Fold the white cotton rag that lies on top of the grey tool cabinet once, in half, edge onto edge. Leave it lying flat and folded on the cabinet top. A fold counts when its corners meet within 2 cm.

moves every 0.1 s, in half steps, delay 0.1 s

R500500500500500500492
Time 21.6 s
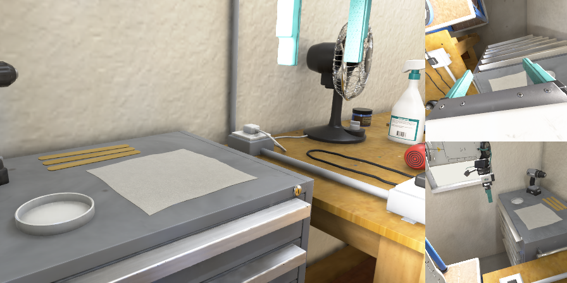C516 R532508359500600500420500440110

R496498511
R488496529500500500476
R478498552
R468498572500498500485
R462502583
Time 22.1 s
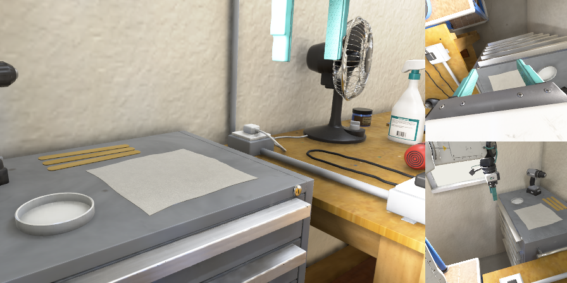C516 R528507368500600500420500440073

R463504585500498500484
R463510585
R463516585502498500484
R464522583
R464526581500498502484
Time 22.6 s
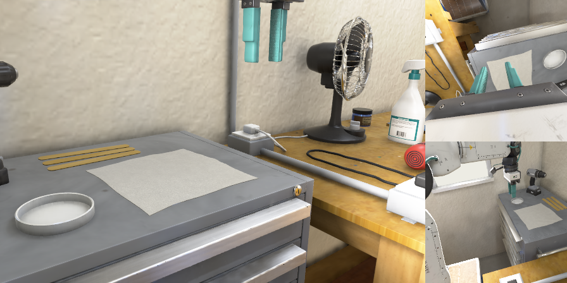C516 R519509389501600500421500438039

R465532579500498502500
R465538579502498500497
R467542576
R468548572500498502500
R469552570500498502500
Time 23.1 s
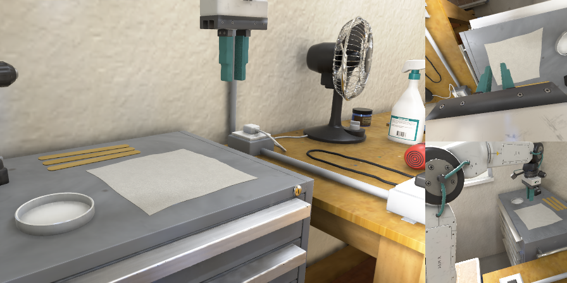C516 R508520413500600500422500437020

R469556568
R475552556
R482540541500498500500
R490524522
R496510511
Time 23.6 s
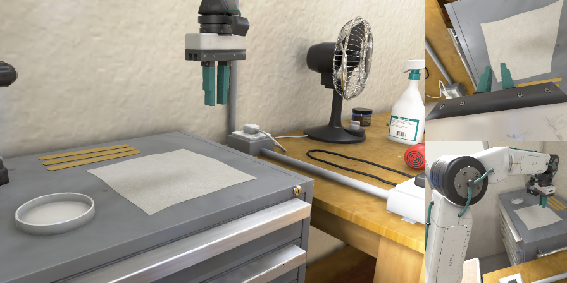C516 R502533427500600499423500436020

R500500502
hold
hold
hold
R504520509500500502500
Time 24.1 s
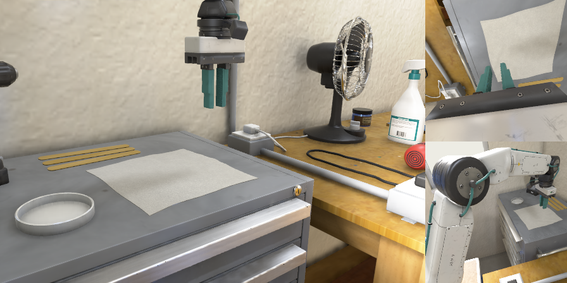C516 R501534428500600500423500436020

R506542521498500502500
R508564527496500503500
R508578527497498505500
R507586525
R504584518496500503500
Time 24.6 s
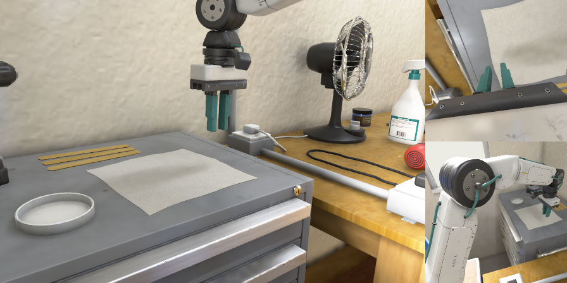C516 R503549434497600498424496435020

R502568510498500502500
R503550504
R502536498
R500528500
R500516500
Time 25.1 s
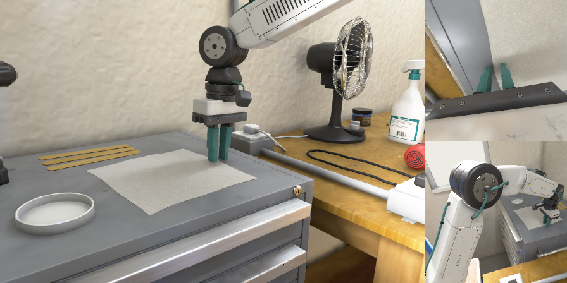C516 R503564436496600497424495435020

hold
R500508500
hold
R500508500498500500497
R500510500
R498510498500500500493
R497512496
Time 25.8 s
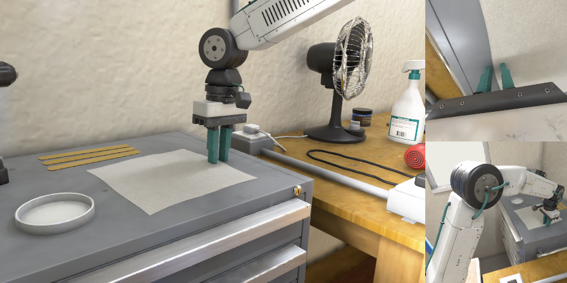C516 R503565436496600496424495435020

R497510496500500500496
R497510496502500498500
R497510496505500495497
R497510496512500487500
R497508496516500478497
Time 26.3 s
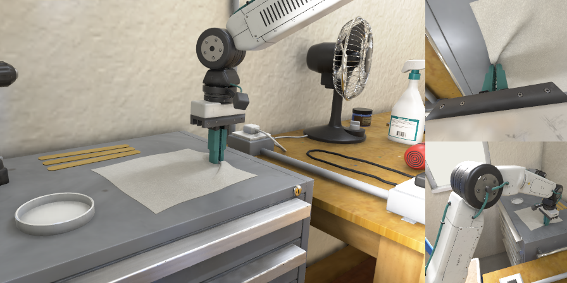C516 R503565435497600498424497435004

R497508495519500476500
R497508496519500476500
R497508496514500481500
R497510496510500488500
R498510498507500493500
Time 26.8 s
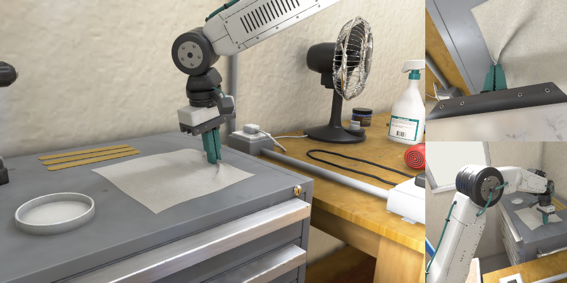C516 R502564434516598514426522436002

R500512498505500493500
R500508498510500488500
R500502498518500478500
R500494498523500471500
R497486496525500470500
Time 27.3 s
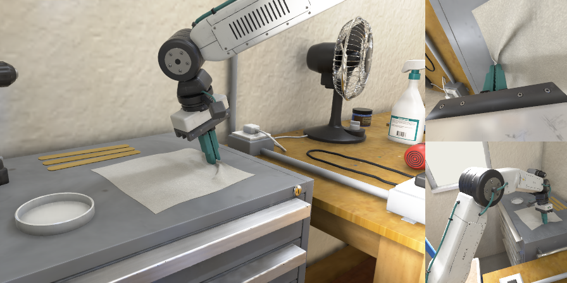C516 R501564434527593523429536439002

R495478495525500472500
R495474495525500472500
R493476493525500472500
R488478490523500473500
R485484487516500480500
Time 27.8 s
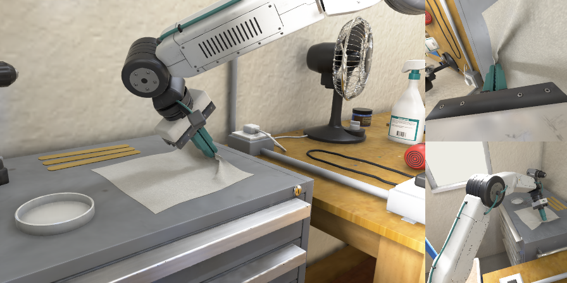C516 R500558433549576543443565451002

R485488485508500490500
R492492491
hold
hold
hold
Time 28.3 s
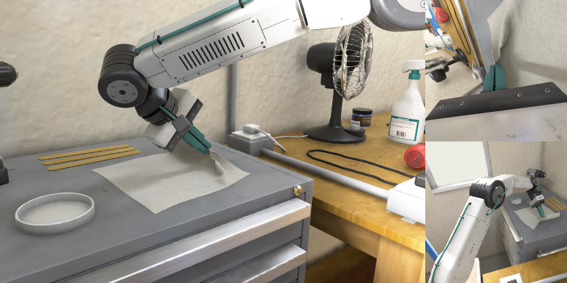C516 R497556430556567548449574456002

R490500492
R480502484
R476508481
R478510482
R478512480496500503500
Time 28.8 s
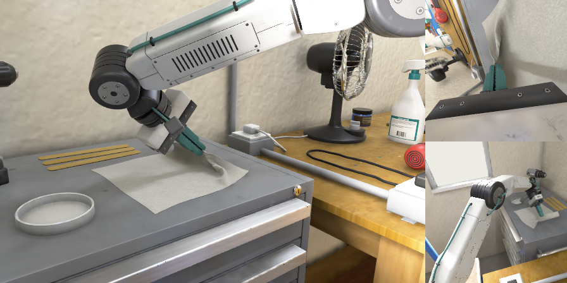C516 R494556428556567548449574456002

R478512480492500510500
R478510480487500517500
R475506479482500522500
R470500474479500525500
R463494467477500527500
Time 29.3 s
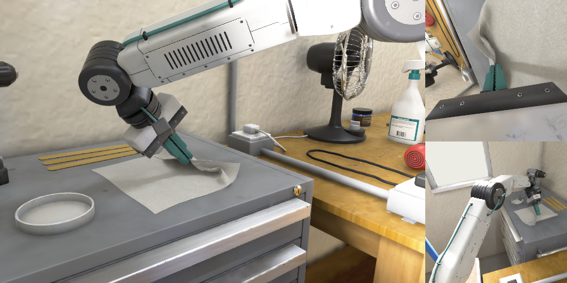C516 R488559422550575543443566451002

R451490459475500530500
R443492453475500528500
R440496449475500528500
R440500447475500530500
R443506453475500530500
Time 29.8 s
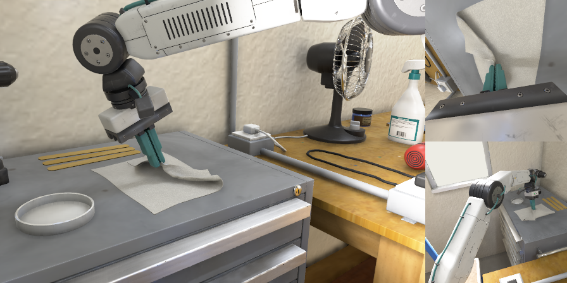C516 R474558410526594522429534439002

R451512459477500527500
R463518469480502522500
R472518475484500520500
R483518485489500515500
R492514491493500507500
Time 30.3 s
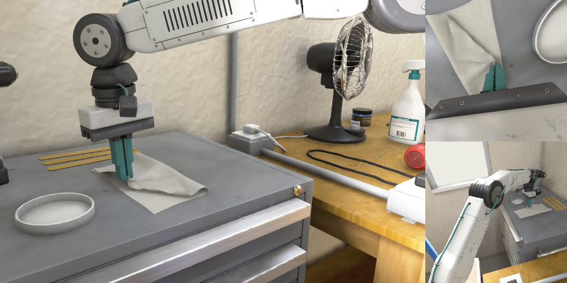C516 R462561400504600503424505435002

R497508496496500503500
hold
hold
hold
R500500500500500500513
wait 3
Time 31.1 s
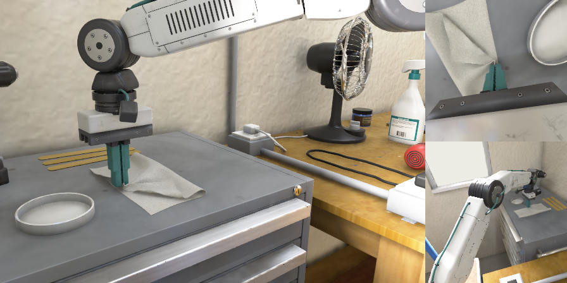C516 R460563399500600500424500435002

hold
hold
R500494500
R500482500
R504466499500494500500
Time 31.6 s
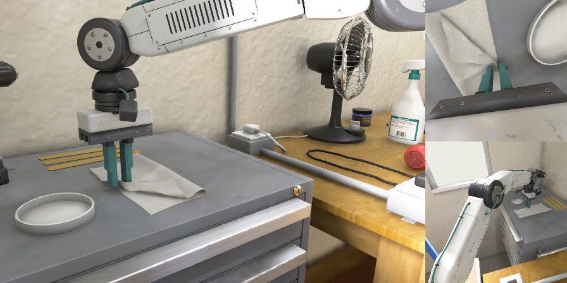C516 R460562399500600500424500435015

R511452502500486500500
R520446506500468500505
R531448510500446500500
R539454510500428500500
R544464513500416500500
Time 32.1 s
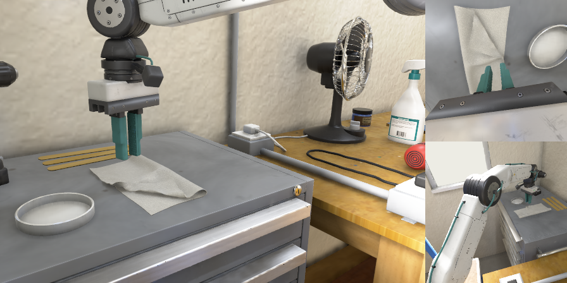C516 R466549400500600500448500414020

R544478515500410500500
R542488514500408500500
R535496511500416500500
R528500508502432500500
R520502506502454500500
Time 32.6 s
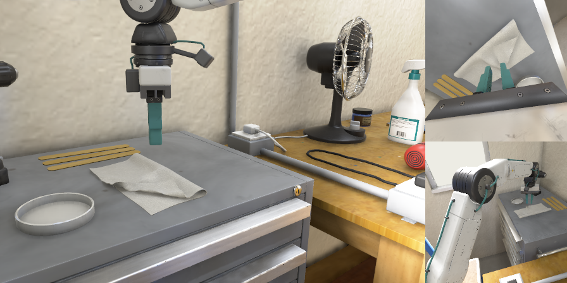C516 R476545404500600500526500403020

R509500502500480500500
hold
hold
R497518496500500500500
R496540493
R497558495
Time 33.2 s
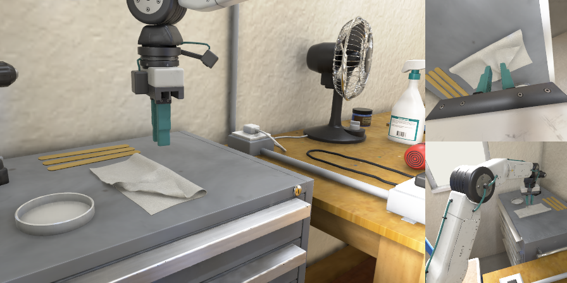C516 R478546404500600500540500408020

R500566498
R500560500
R500544500
R500530500
R500520500
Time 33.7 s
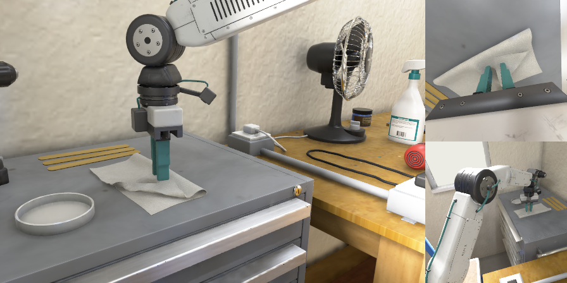C516 R478562403500600500540500408020

R502508500
hold
R500502500
R500502500500500500496
hold
R502502498
hold
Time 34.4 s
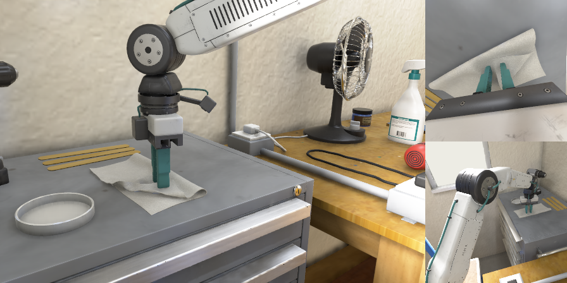C516 R478564403500600500540500408020

hold
hold
R500502500500500500497
hold
R500502498500500500497
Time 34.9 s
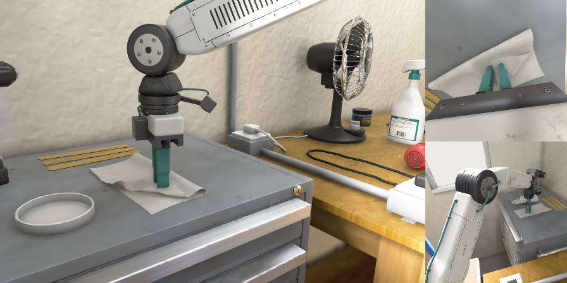C516 R478564403500600500540500408013

R501502496502500502500
R501500496507500503497
R501500496513500505500
R504500497520500508497
R503498495524500509500
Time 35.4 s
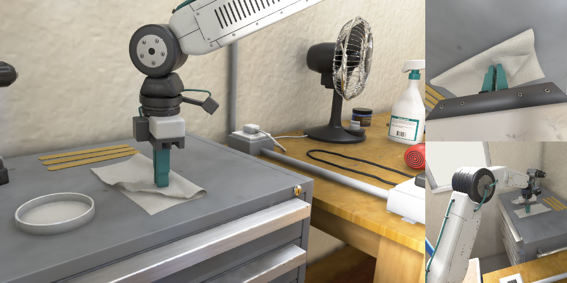C516 R478564402497600507540508409002

R501498496522500510500
R501500496518500509500
R501500496513500505500
hold
R502502498
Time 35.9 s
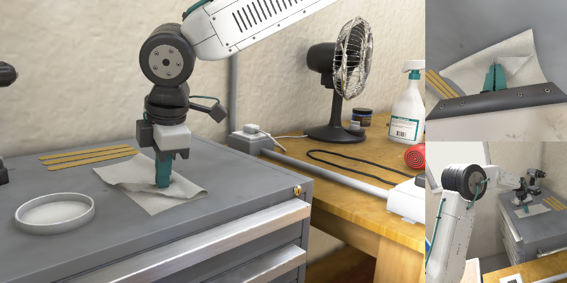C516 R478564401490597523539526411002

R502500500
R500498500
R499494504487500495500
R499488506475500489500
R497486507469500486500
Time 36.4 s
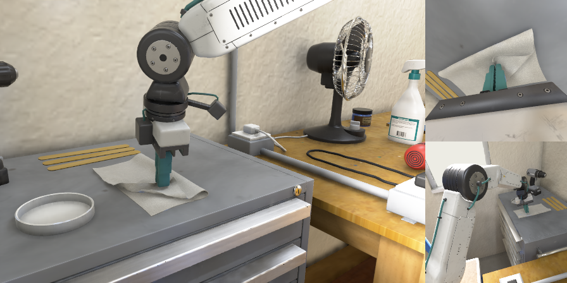C516 R478563401493598517539519410002

R497488505471500488500
R499494504480500492500
hold
R500498500
hold
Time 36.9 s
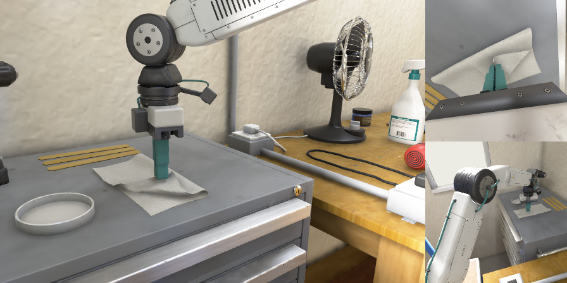C516 R478561402500600500540500408002

hold
R499492486500516500500
R497480466500540500500
R497476456500552500500
R497480456500554500500
R496490460500554500500
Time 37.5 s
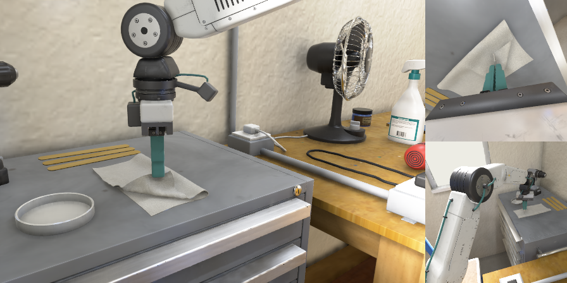C516 R477557395500600500511500401002

R496498462500554500500
R497506464500556500500
R497510466500556500500
R498516470498554500500
R499518474500554500500
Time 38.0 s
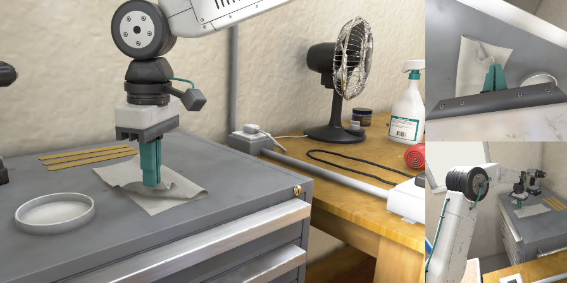C516 R476558385500600500460500408002

R497518476500554500500
R497516478500554500500
R499514486500540500500
R500512490500520500500
R501508494
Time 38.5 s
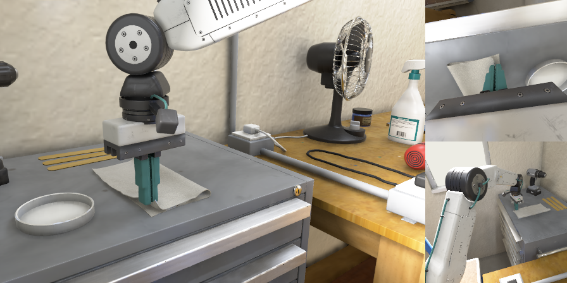C516 R476562380500600500425500434002

R499502496
hold
hold
R502500500500500500513
hold
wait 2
